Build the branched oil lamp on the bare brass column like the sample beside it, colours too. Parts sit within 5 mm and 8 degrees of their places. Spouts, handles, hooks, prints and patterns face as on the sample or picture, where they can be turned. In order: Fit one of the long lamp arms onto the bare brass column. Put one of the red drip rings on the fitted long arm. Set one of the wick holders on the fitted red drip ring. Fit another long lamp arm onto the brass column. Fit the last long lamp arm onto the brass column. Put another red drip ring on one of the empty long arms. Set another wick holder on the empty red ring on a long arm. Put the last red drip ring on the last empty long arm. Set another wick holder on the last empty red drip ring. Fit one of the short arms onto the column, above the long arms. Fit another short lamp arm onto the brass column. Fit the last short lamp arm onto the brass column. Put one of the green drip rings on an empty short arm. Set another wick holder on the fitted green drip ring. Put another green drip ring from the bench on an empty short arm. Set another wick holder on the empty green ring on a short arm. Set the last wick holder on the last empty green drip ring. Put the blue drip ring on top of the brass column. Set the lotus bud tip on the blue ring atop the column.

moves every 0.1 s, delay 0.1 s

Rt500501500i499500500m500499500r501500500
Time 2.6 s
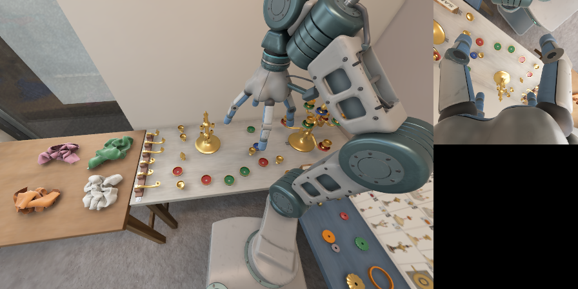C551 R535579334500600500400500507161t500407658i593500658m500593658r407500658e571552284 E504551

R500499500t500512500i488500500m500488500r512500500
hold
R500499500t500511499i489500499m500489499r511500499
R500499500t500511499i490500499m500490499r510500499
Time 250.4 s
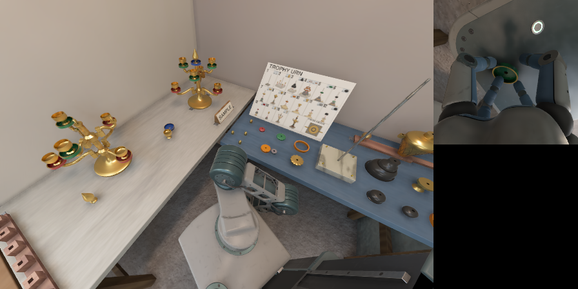C551 R530775312499600499445499417058t500461657i549500658m500539657r480500657e569649301 E467551

Rr499500501
Rr500500501
hold
R499501501
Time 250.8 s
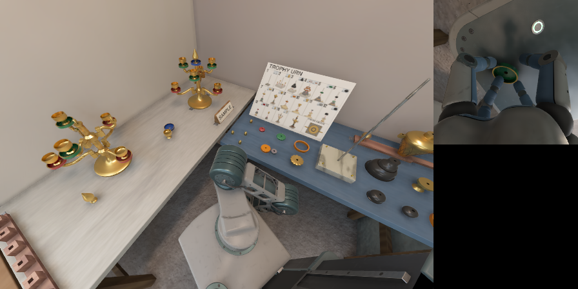C551 R530775312499600499445499416058t500461657i549500658m500539657r480500658e569649301 E467551

Rr499500500
R499501501
hold
hold
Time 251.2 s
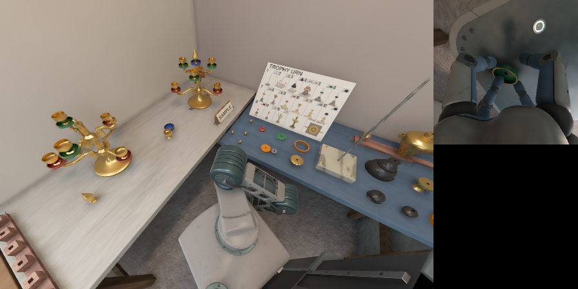C551 R530775312499600499445499416058t500461657i549500658m500539657r481500657e569650301 E467551

hold
Rt500501501m500499501
hold
Rt500502500
Rt500503500m500498500
Rm500498500
Rt500503500m500498500
Rt500503499m500498499
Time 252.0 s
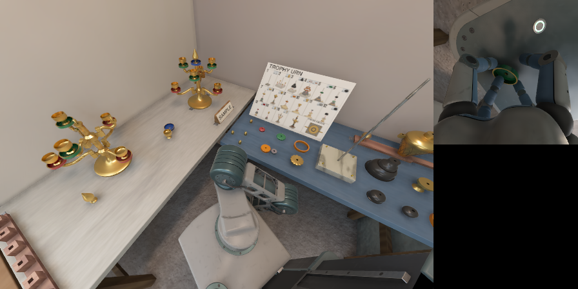C551 R530775312499600499445499416054t500464658i549500658m500537658r481500657e569650302 E467551

Rt500504499m500497499
Rt500504499
hold
Rt500504499
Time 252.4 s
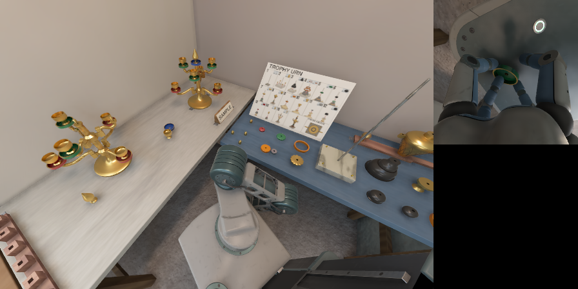C551 R530775312499600499445499416052t500466658i549500658m500537658r481500657e569650302 E467551

Rm500498500
Rt500504499r498500500
Rt500505499
Rm500497499
Rr497500501
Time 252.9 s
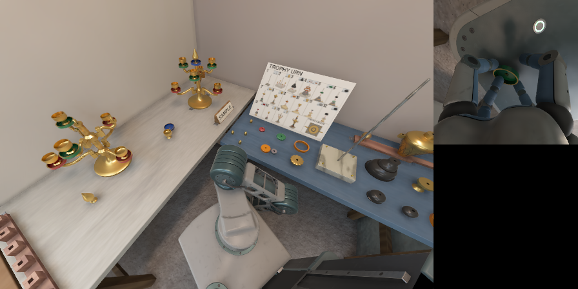C551 R530775312499600499445499416051t500467658i549500658m500538659r481500657e569650301 E467551

R499499500r498500501
R499497500r499500501
R500496500
Rt500499500
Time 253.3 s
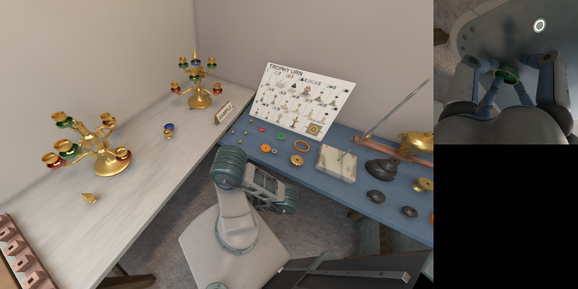C551 R529775312499600499445499416051t500468658i549500658m500538659r480500657e569650301 E467551

Rt500498500
Rt500497500
Rt500499499
Rt500502499
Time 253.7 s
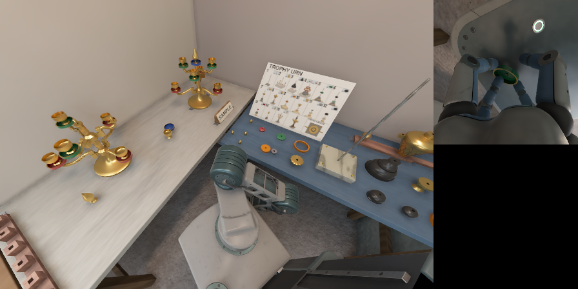C551 R529774312499600499445499416053t500465658i549500658m500537658r480500658e569649301 E467551

Rt500504499
hold
R500497500
R500491500e498490497
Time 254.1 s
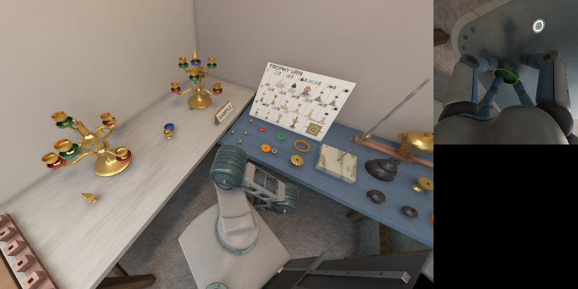C551 R529774312499600499445499416052t500466657i549500658m500537658r480500658e569649301 E467551

R500485500e497484497
R500481500e498479499
R500477500e499476500
R500472500e501472500
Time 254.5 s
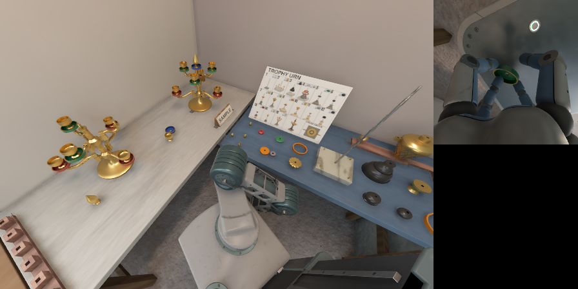C551 R529775312499600499445499416052t500467657i549500658m500537658r480500658e569650301 E467551

R500468500e502470499
R500472500e501473499
R501477500e500476500
R500477500e499477500
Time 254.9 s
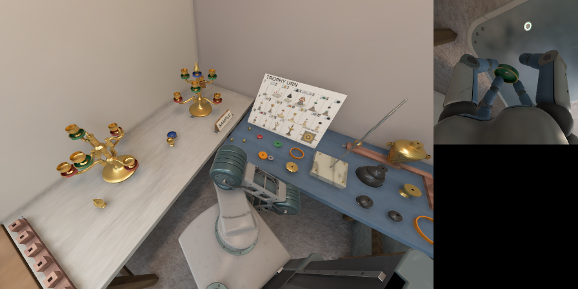C551 R530772312499600499445499416052t500467657i549500658m500537658r480500658e570648301 E467551

R500477500e499477500
R500477500e499476500
R500478500e499477500
R500476500e500476499
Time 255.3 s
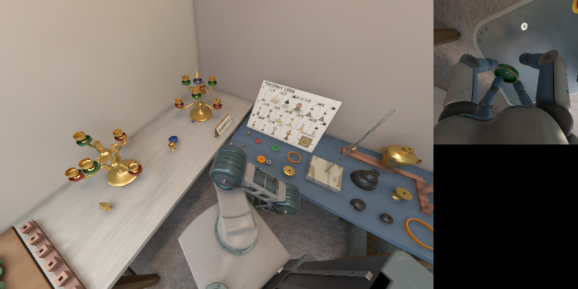C551 R530773312499600499445499416052t500467657i549500658m500537658r480500658e569648301 E467551

R500477500e500477499
R500478500e499477500
R500478500e499477500
R500479500e499478500
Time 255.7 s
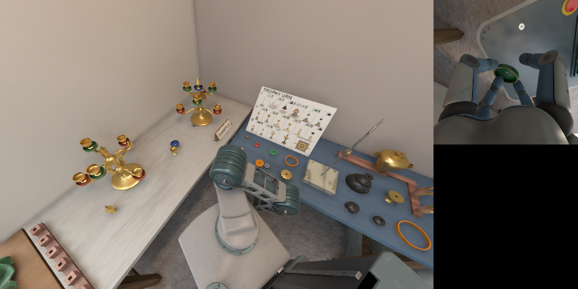C551 R529773312499600499445499416052t500467657i549500658m500537658r480500658e569648301 E467551

R500483500e498481500
R500489501e499488500
R500495501
R500498500e500498501
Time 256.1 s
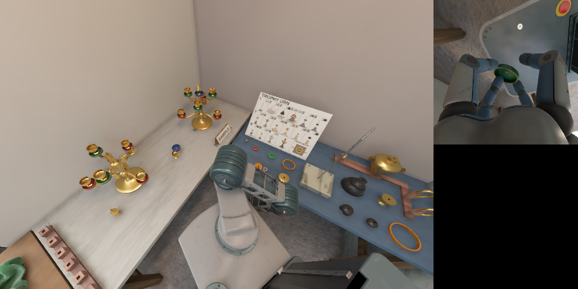C551 R530775312499600499445499416052t500467657i549500658m500537658r480500658e569650301 E467551

Re500499500
hold
hold
Rt500501500
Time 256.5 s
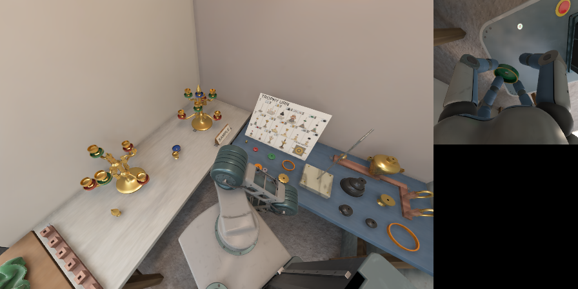C551 R529775312499600499445499416052t500467657i549500658m500537658r480500658e569651301 E467551

Rt500502501
hold
Rt500504500
Rt500504499
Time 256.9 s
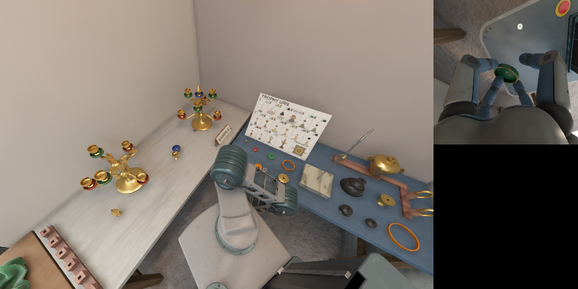C551 R529775312499600499445499416052t500467658i549500658m500537658r480500658e569651301 E467551

Rt500504498
R500500500
R500503500
R500508500e499508498
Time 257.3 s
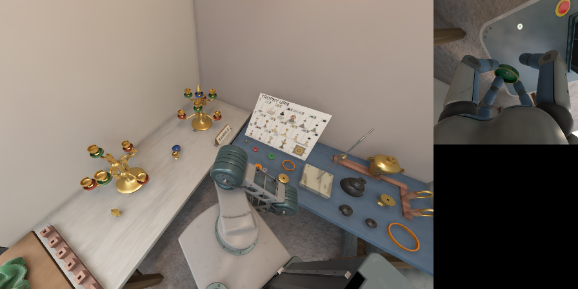C551 R529775312499600499445499416051t500468658i549500658m500538658r480500658e569651301 E467551

R500514500e499513498
R500518500e498517499
R500516500e498515500
R500512500e500511500
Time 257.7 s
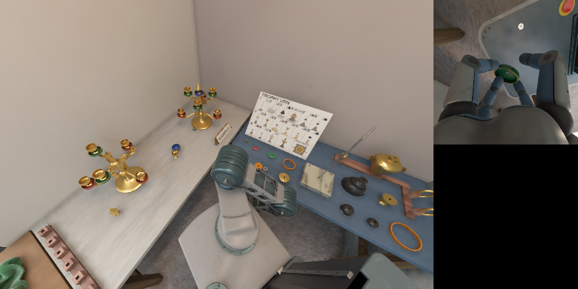C551 R529778312499600499445499416051t500468657i549500658m500538658r480500658e568652300 E467551

R500510500e501510500
R500511500e501511500
R500512500e500512500
R500512500e500512500
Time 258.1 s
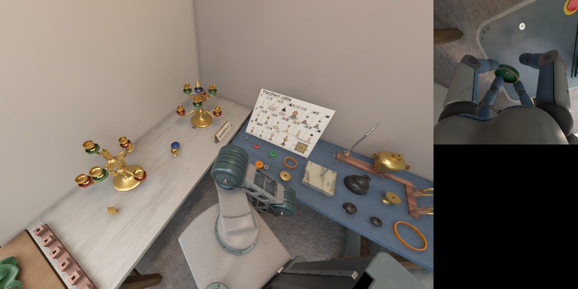C551 R529778312499600499445499416051t500468657i549500658m500538658r480500658e568653300 E467551

R500511500e500511500
R500510500e500511500
R500510500e500510500
R500510500e500510500
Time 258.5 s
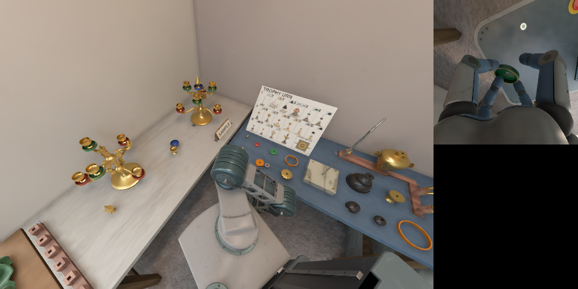C551 R529778312499600499445499416051t500468657i549500658m500538658r480500658e568653300 E467551

R500511500e500511500
R500511500e501511500
R500512500e500512500
R500512500e500512500
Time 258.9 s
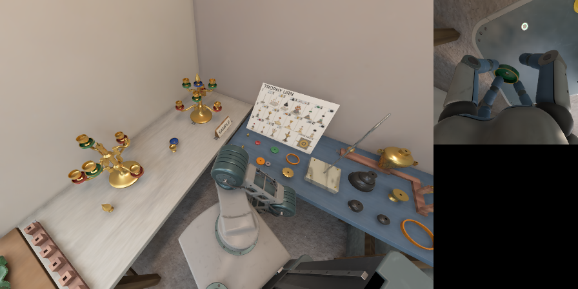C551 R530778312499600499445499416051t500468657i549500658m500538658r480500658e568653300 E467551

R500511500e500511500
R500510500e500511500
R500510500e500510500
R500510500e500511500
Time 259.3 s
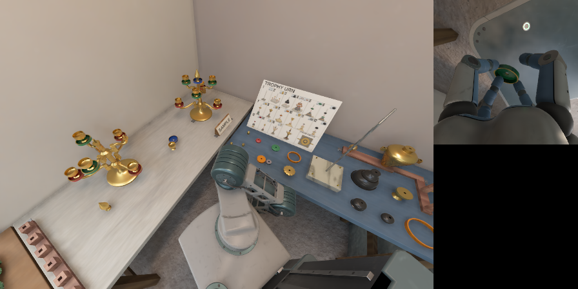C551 R530778312499600499445499416051t500468657i549500658m500538658r480500658e568653300 E467551

R500510500e501511500
R500512500e501512500
R500513500e500513500
R500513500e500513500
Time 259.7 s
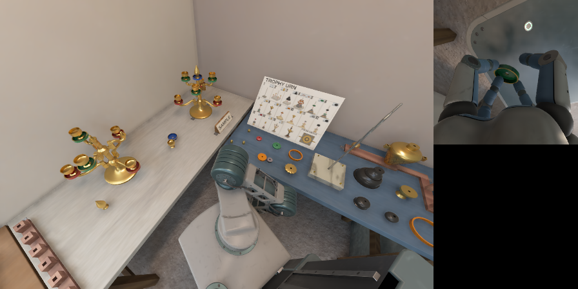C551 R529778312499600499445499416051t500468657i549500658m500538658r480500658e568652300 E467551

R500513500e500513500
R500513500e500513500
R500513500e500513500
R500512500e500512500
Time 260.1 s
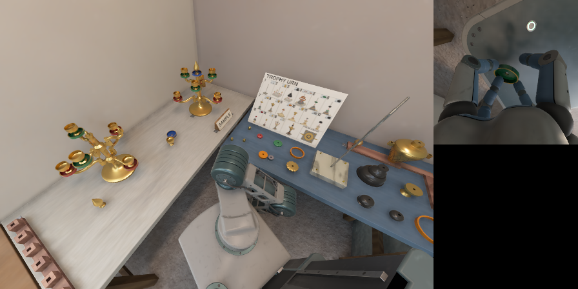C551 R529778312499600499445499416051t500468657i549500658m500538658r480500658e568653300 E467551

R500511500e500511500
R500511500e500511500
R500511500e500511500
R500510500e500511500
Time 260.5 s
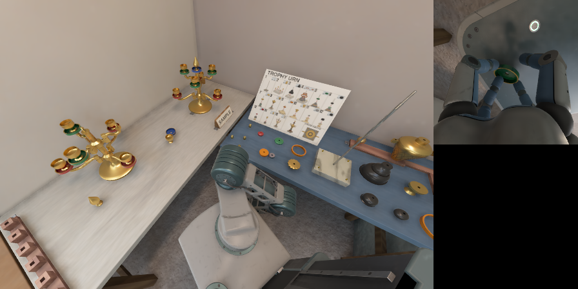C551 R529778312499600499445499416051t500468657i549500658m500538658r480500658e568653300 E467551

R500508500e501509499
Re503506499
hold
hold
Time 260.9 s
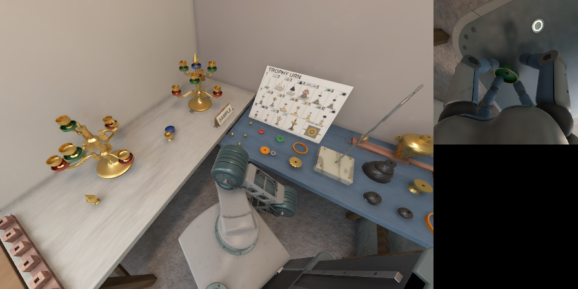C551 R529777312499600499445499417051t500468657i549500658m500538658r480500658e568652300 E467551

hold
hold
Rt500498500r496500499
hold
Rt500498500r496500499
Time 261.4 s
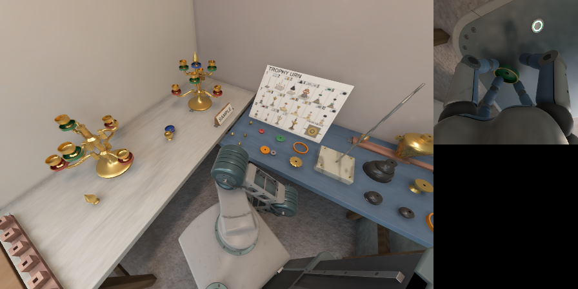C551 R529776312499600499445499416052t500468658i549500658m500538658r479500657e569651300 E467551

Rr496500499
Rt500502500r495500499
Rt500505499r494500500
Rt500507499r493500501
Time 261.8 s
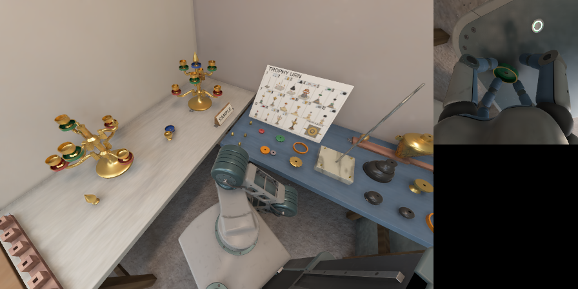C551 R529776312499600499445499416053t500465658i549500658m500536658r474500656e569651300 E467551

hold
hold
R500499500t500498500r493500501
R500495500t500497500r493500500e499494498
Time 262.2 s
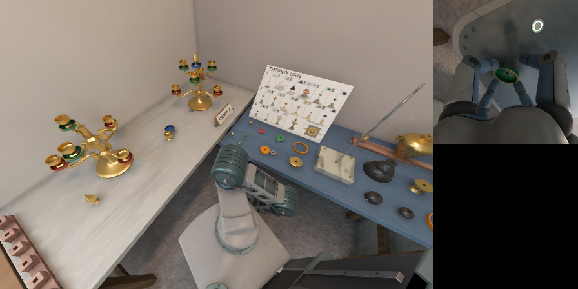C551 R529776312499600499445499416051t500469658i549500658m500539658r467500657e569651300 E467551

R500488500t500496499r493500500
R500482500t500499498r493500500e500482498
R500478500t500502499r492500500e500477499
R500474500t500505500e499474500
